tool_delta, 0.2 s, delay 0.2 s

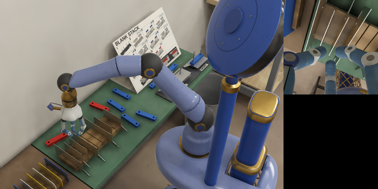R -297 1216 1023, -1 99 -15, 70 11 70, 17, tips 0 -16 147, 14 8 146, -14 8 147. Base. Camera 1379, -1 70 72, 100 1 0

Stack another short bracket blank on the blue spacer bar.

R501484559487510486500i500500500m500500500 B500500500
